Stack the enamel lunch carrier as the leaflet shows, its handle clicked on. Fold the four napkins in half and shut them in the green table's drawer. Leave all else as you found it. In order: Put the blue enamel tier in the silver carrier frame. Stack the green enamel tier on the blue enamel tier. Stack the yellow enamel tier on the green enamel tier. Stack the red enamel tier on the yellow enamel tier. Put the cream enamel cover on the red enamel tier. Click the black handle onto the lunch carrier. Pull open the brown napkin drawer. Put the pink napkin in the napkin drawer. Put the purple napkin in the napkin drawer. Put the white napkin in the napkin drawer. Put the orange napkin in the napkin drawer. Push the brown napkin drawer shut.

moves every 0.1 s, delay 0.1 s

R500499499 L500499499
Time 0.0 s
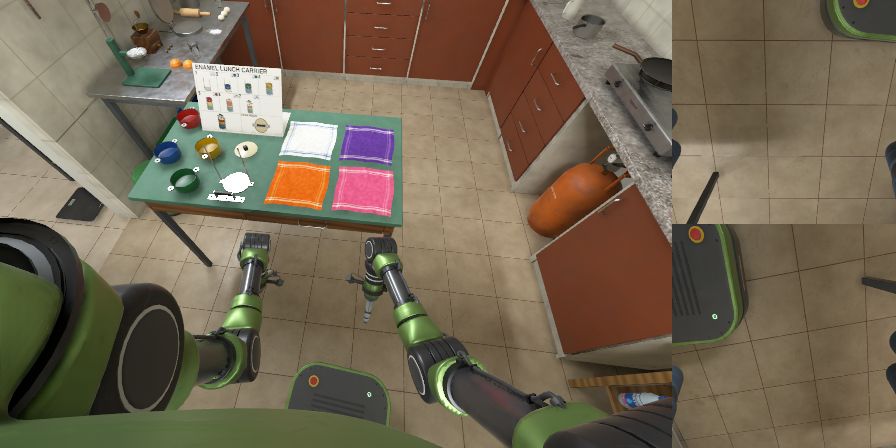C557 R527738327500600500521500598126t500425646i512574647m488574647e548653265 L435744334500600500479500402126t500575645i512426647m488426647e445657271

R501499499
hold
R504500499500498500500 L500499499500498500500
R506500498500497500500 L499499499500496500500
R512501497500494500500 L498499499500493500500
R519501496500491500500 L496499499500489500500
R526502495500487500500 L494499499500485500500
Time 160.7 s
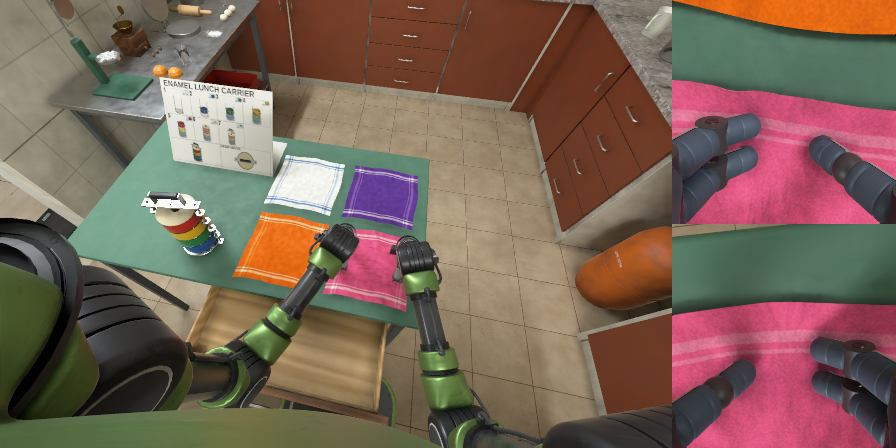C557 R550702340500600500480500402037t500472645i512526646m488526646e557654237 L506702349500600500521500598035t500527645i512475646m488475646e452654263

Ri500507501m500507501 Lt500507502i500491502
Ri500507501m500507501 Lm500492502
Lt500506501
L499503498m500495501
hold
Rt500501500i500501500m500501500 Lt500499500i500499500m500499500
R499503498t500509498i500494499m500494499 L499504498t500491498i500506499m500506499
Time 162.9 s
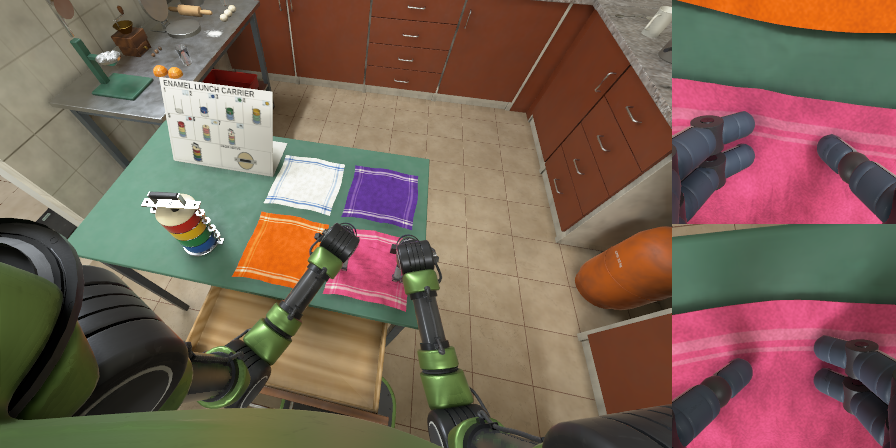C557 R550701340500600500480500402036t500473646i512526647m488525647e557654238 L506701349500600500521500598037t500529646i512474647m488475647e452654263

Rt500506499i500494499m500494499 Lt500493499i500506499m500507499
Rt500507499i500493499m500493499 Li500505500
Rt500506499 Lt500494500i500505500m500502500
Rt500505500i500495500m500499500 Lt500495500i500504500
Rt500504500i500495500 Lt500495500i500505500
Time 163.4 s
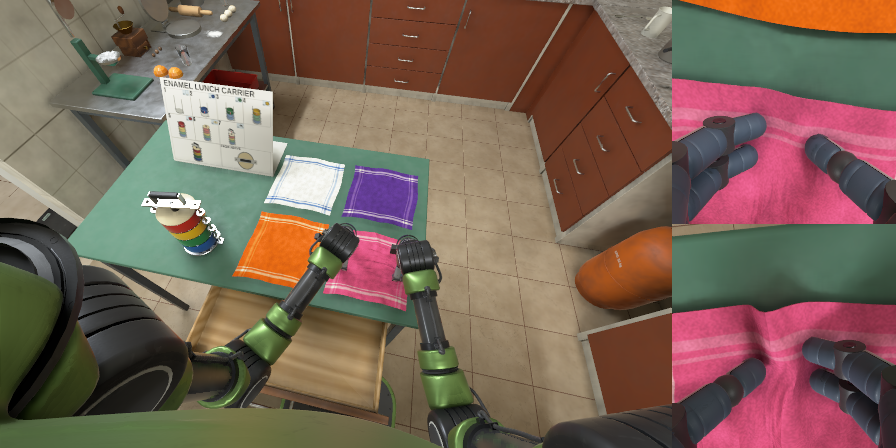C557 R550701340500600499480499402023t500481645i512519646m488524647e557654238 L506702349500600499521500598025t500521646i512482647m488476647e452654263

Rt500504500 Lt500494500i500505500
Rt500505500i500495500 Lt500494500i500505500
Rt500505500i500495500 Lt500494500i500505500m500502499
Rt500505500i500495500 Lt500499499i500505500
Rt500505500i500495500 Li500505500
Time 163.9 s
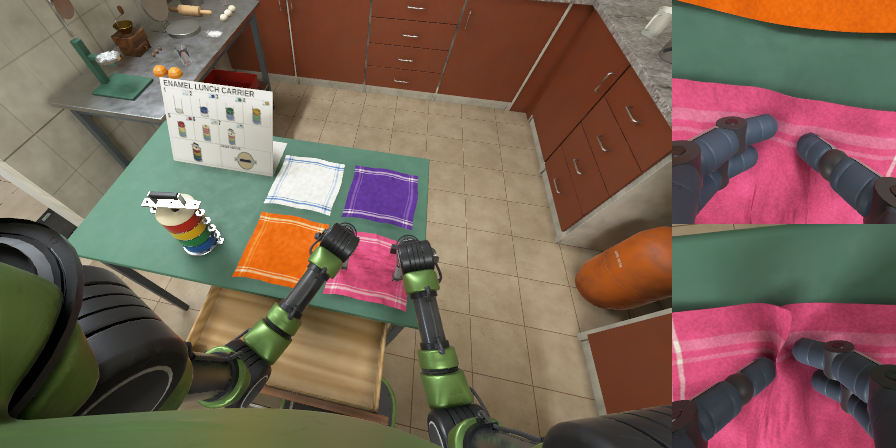C557 R550701340500600499480499402015t500487645i512513647m488525647e557654238 L506701350500600500521500598016t500516646i512489647m488477647e452654263

Rt500505500i500494500 Li500505500
Rt500505500i500499499 Li500505500
Rt500505500i500499499 Li500505500
Rt500505500 Li500501500
Rt500506500 Lt500485494i500512495m500512497
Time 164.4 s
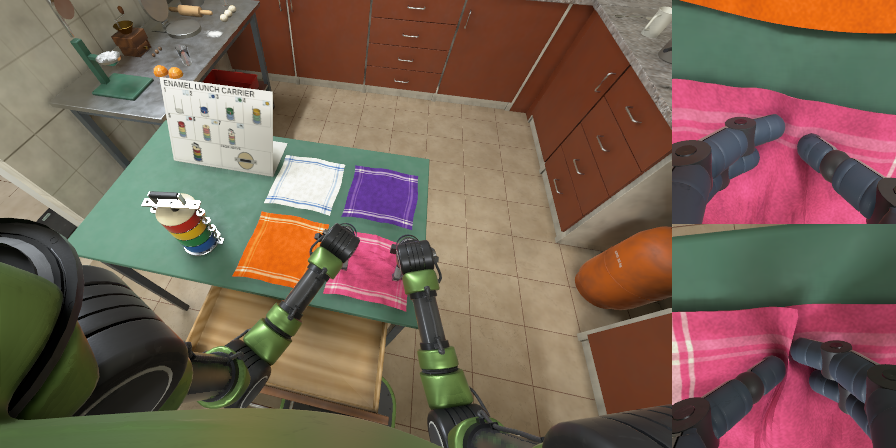C557 R550701340500600500480500402008t500493646i512513647m488524647e557654238 L506702349500600500520500598016t500517645i512492647m488477646e452654263

Rt500502499m500498499 Lt500472485i500522488m500523492
Rt500516491i500487495m500485496 Lt500466478i500529482m500529487
Rt500528480i500476488m500474490 Lt500473482i500525484
Rt500533474i500470484m500469486 Lt500477485i500525485m500515493
Rt500529477
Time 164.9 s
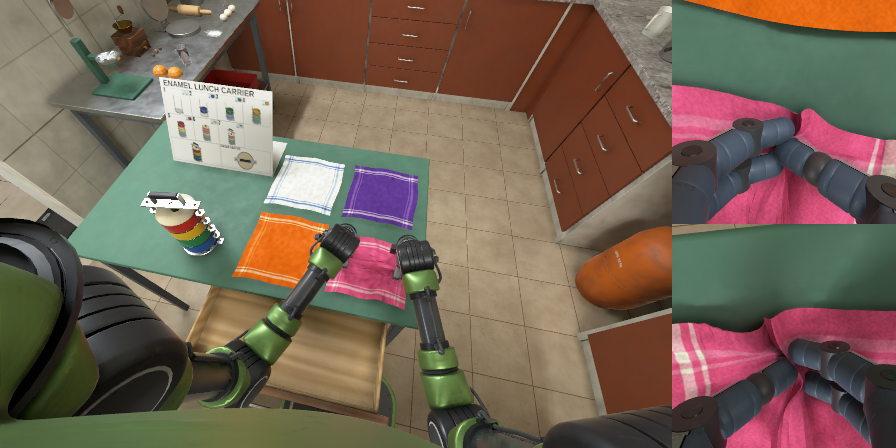C557 R549702340500600500480500402000t500501642i512511646m488514645e557654238 L506702349500600500521500598000t500503639i512498644m488493641e452654262

Rm500477488
Rm500478489 Lt500477485i500526485m500515493
hold
Lm500516492
Li500526484
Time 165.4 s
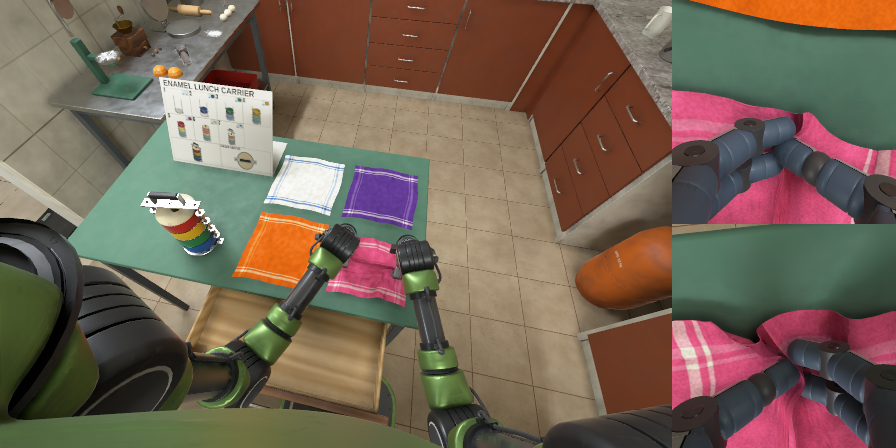C557 R549702340500600500480500402000t500501642i512511646m488514644e557654238 L506702349500600500521500598000t500503640i512498645m488493642e452654262

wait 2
Lt500477485
hold
Lm500517491
R501500498 L498500499
R501497498 L498497499i500527483
R501493498 L498493499
R501489498 L498489499t500477484
R501486498 L499486499
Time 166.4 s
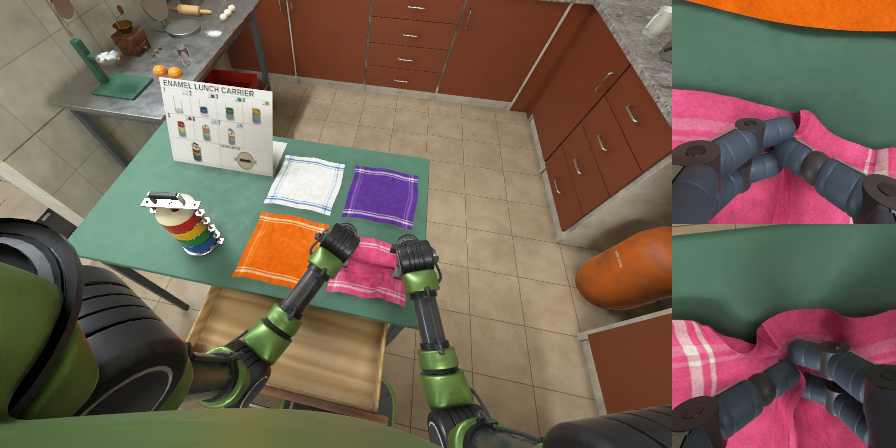C557 R549700340500600500480500402000t500501642i512511645m488513644e557654238 L506700349500600500521500598000t500503640i512498645m488493642e452654262

R501485498 L499485500
R501484499 L499484500
R501484499 L498484500
R501483499 L498484499
R501484499 L499485499
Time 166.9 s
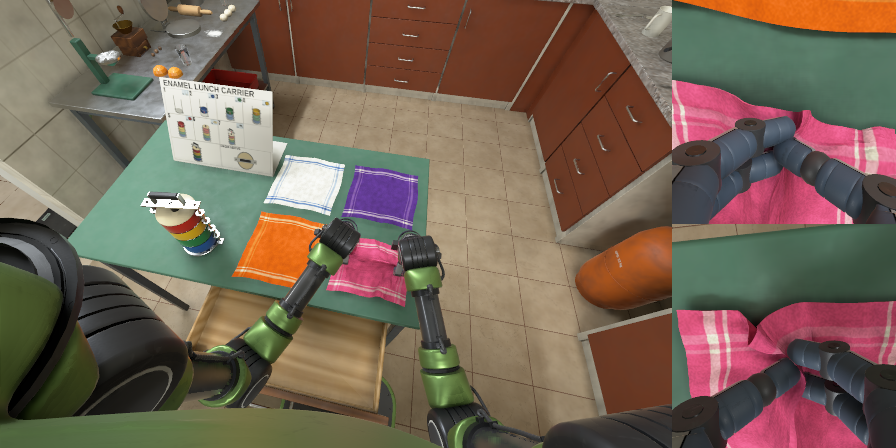C557 R549694340500600500480500402000t500501642i512511645m488513644e557654238 L506694349500600500521500598000t500503640i512498645m488493642e453654263

R501485499 L499485499
R501487499 L499488500
R501491499 L499491500
hold
hold
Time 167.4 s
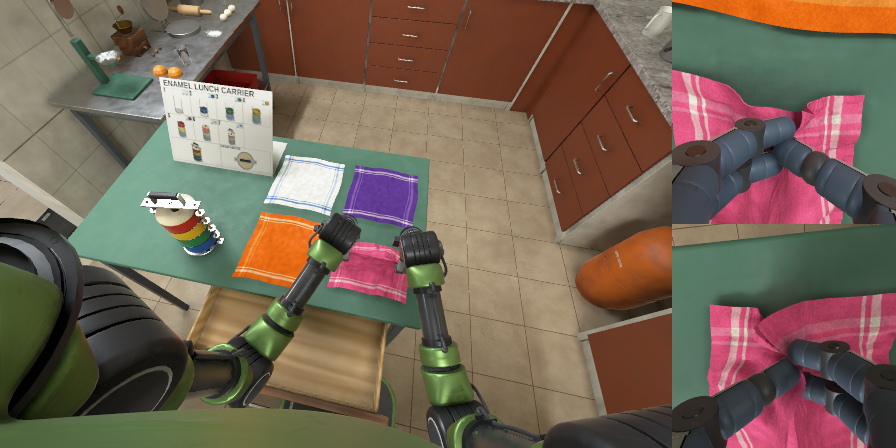C557 R549690340500600500480500402000t500501642i512511645m488513644e557654239 L507690349500600500521500598000t500503640i512498645m488493642e453654264

L498499499
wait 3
R501498499
L499499499
R501496499 L499497499
R501494499 L498494499
R501489499 L498489499
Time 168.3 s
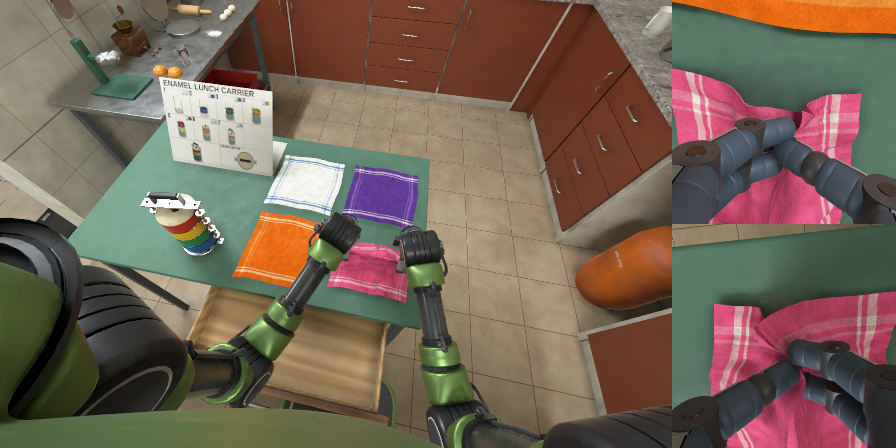C557 R549689340500600500480500402000t500501642i512511645m488513644e557654239 L506689349500600500521500598000t500503640i512498645m488493642e453654264

R501484499 L498484499
R501478499 L499479499
R501475499 L499475499
R501473499 L499473500
R501473499 L499472500
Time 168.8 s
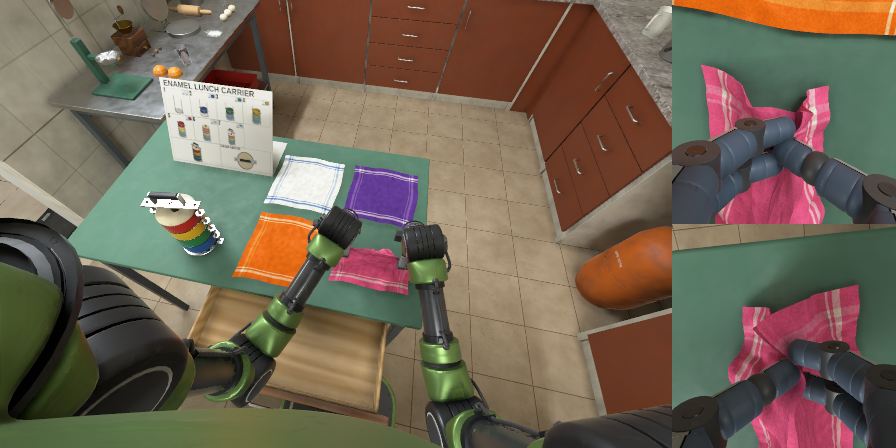C557 R549681340500600500480500402000t500501642i512511645m488513644e557654242 L506681349500600500521500598000t500503640i512498645m488493642e455654266

R500472499 L498473499
R500473497 L497473498
R498475495 L496475495
R496478491 L494478492
R492483485 L490483486
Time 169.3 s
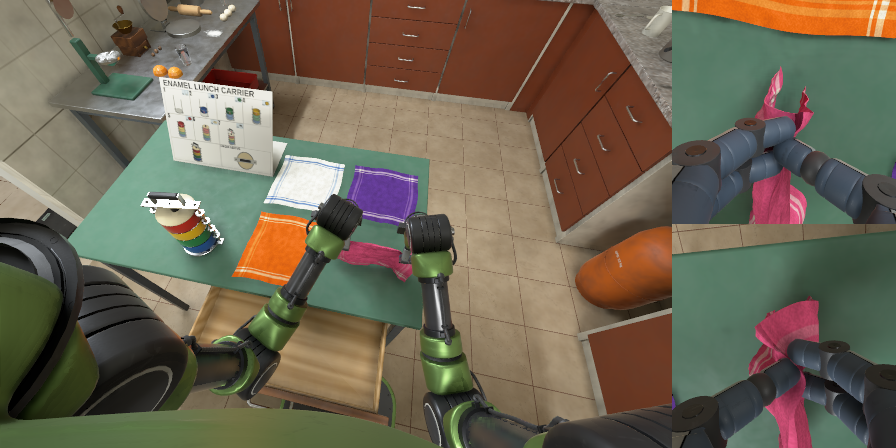C557 R549671339500600500480500402000t500501642i512511645m488513644e556654245 L506671348500600500521500598000t500503640i512498645m488493642e456653268

R489487480 L487488480
R486492474 L483492475
R484494471 L481495471
R482496469 L480496469
R482496469 L480497469
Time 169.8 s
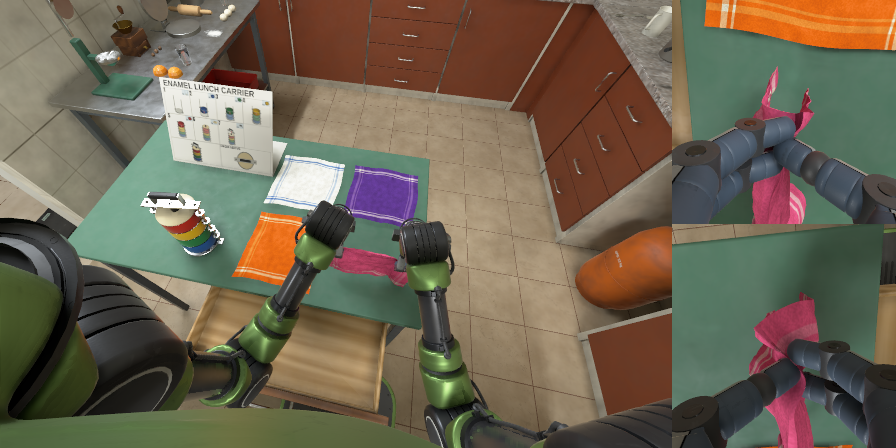C557 R543667329500600500480500402000t500501642i512511645m488513644e557654239 L500667338500600500521500598000t500503640i512498645m488493642e451654261

R482497469 L480497469
R482498469 L480498469
R482499469 L480499469
R483500470 L480500470
R484501471 L481502471
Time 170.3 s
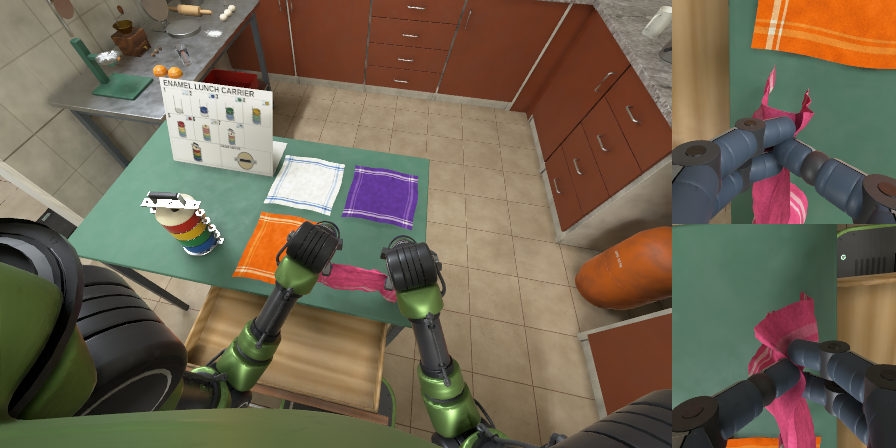C557 R535667317500600500480500402000t500501642i512511645m488513644e560654231 L492667326500600500521500598000t500503640i512498645m488493642e442653250

R484503472 L482503472
R485505473 L483505473
R485506473 L483506474
R486507474 L483507475
R486507475 L484507475
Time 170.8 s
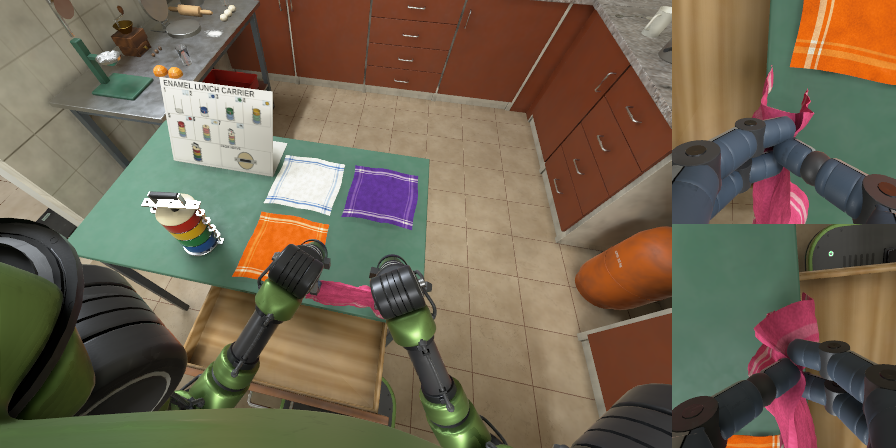C557 R529669307500600500480500402000t500501642i512511645m488513644e565653224 L486669316500600500521500598000t500503640i512498645m488493642e433650238

R488509477 L485509477
R489511480 L487511480
R492516484 L490516484
R495521489 L493521489
R498525494 L495525494
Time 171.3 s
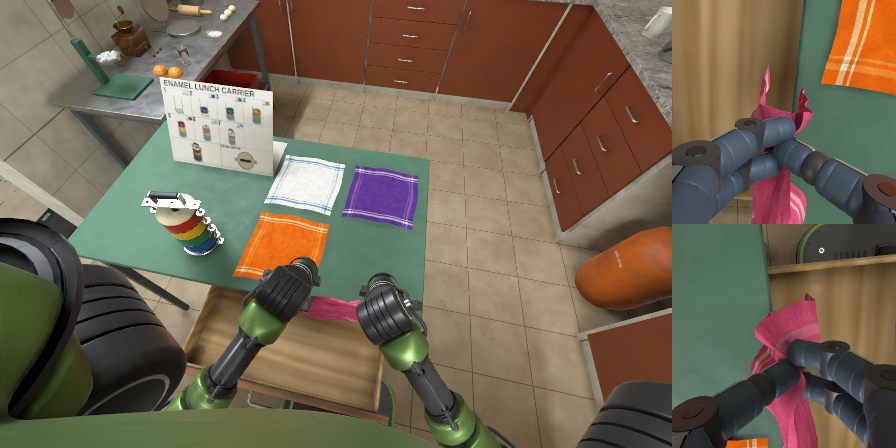C557 R524674300500600500480500402000t500501642i512511645m488513644e571652221 L481674308500600500521500598000t500503640i512498645m488493642e424646230

R500527496 L497528497
R501528498 L498528499
R501528498 L499529499
R501527499 L499527499
R501524499 L499524499
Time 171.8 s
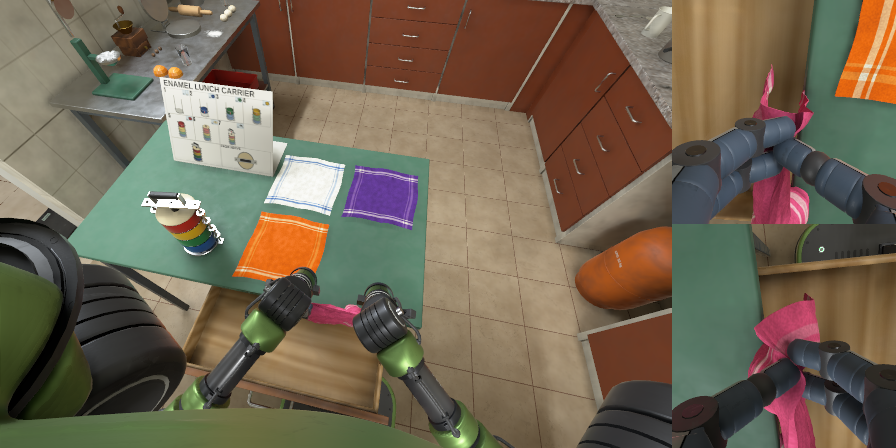C557 R524686299500600500480500402000t500501642i512511645m488513644e574651218 L481686308500600499521500598000t500503640i512498645m488493642e421644227

R501518499 L499518500
R502513499 L499512500
L499507500
hold
R501501499
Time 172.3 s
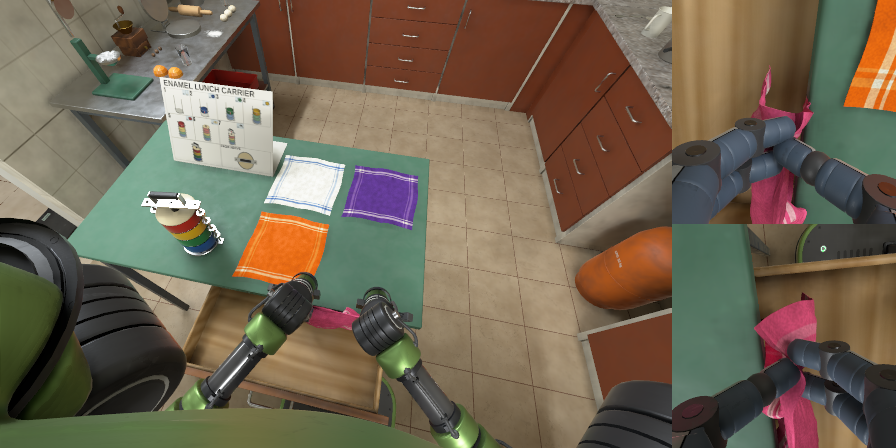C557 R524691299500600500480500402000t500501642i512511645m488513644e575650217 L481691308500600500521500598000t500503640i512498645m488493642e421643226

hold
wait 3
R501500498 L499500498
R501500496 L498500496
R500499492 L497499492
R499498487 L496499488
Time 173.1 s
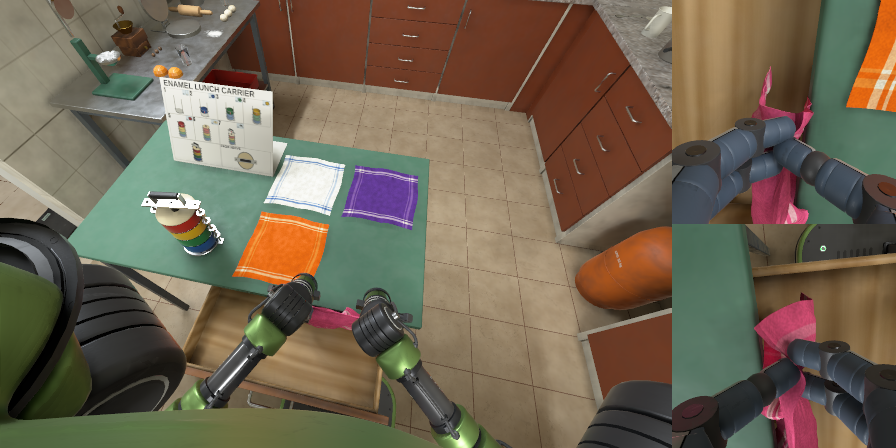C557 R524691298500600500480500402000t500501642i512511645m488513644e575650216 L481691307500600500521500598000t500503640i512498645m488493642e420643226

R498498483 L495498484
R497498481 L495498482
R497498480 L495498481
R498498482 L496499482
R499499486 L496499487
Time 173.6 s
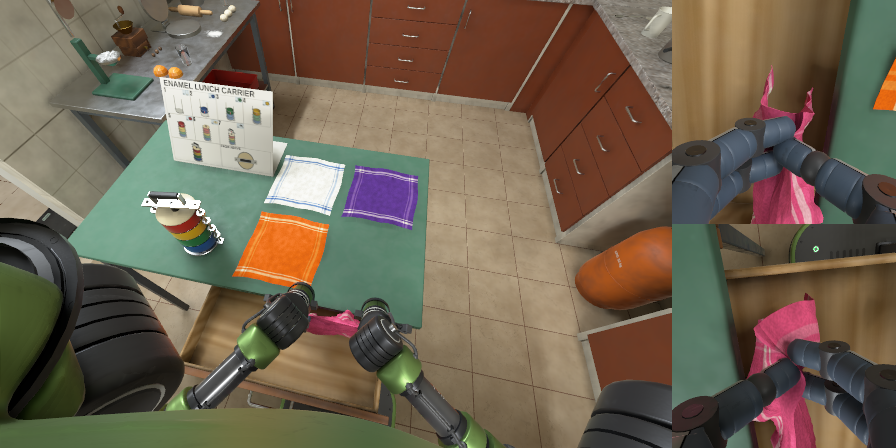C557 R522691291500600500480500402000t500501642i512511645m488513644e580649216 L479691300500600500521500598000t500503640i512498645m488493642e412639225

R500500491 L497499491
hold
hold
hold
R501499499
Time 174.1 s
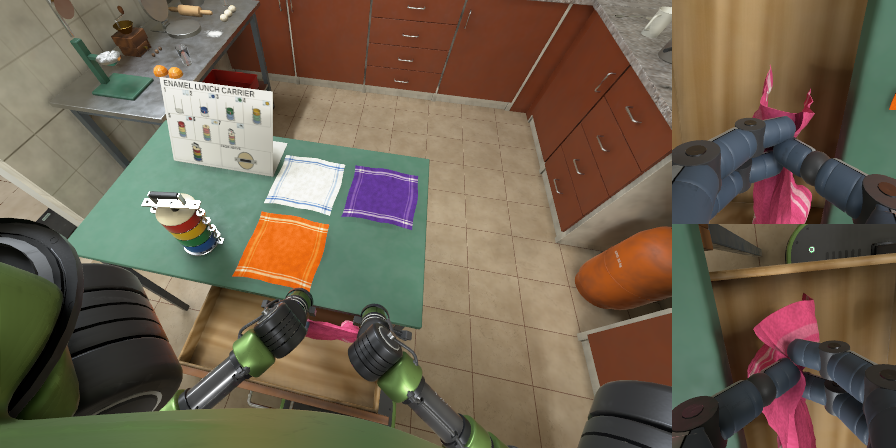C557 R522691289500600500480500402000t500501642i512511645m488513644e582648215 L479691298500600500521500598000t500503640i512498645m488493642e409638225

hold
hold
hold
hold
hold
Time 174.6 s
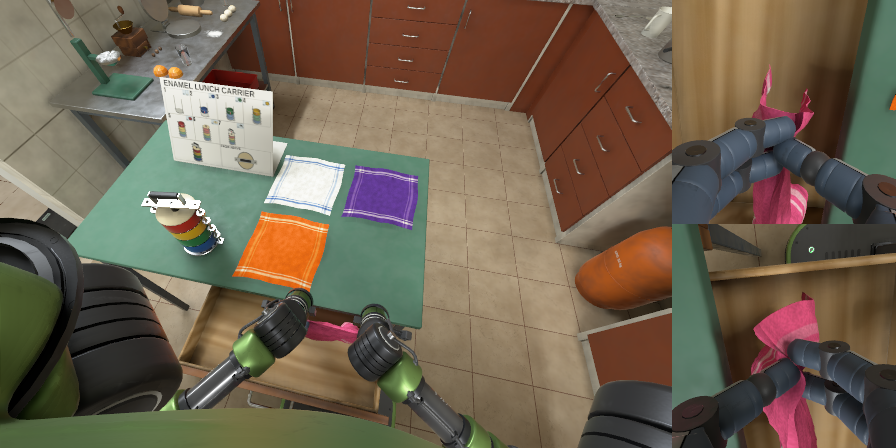C557 R522691289500600500480500402000t500501642i512511645m488513644e582648216 L479691298500600500521500598000t500503640i512498645m488493642e409638225

hold
hold
hold
hold
hold
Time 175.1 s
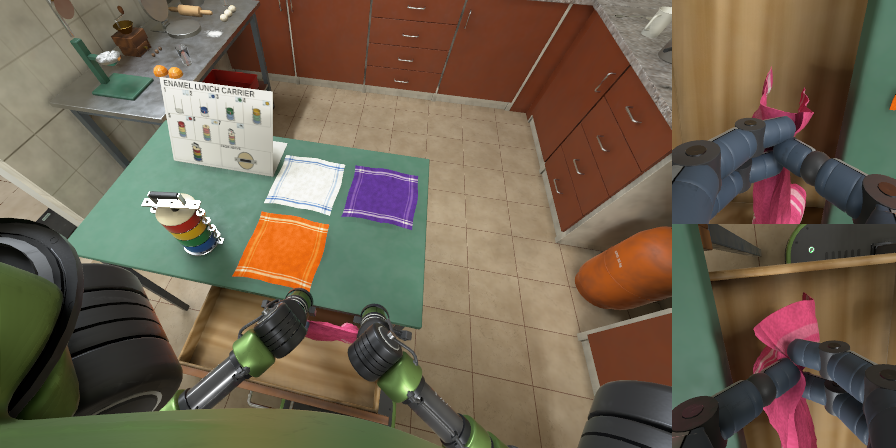C557 R522691289500600500480500402000t500501642i512511645m488513644e582648216 L479691298500600500521500598000t500503640i512498645m488493642e409638225

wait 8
R502500500 L499501501
R502501502 L500502503
R503504507 L500504507
R504506511 L500506512
R506508515 L501508516
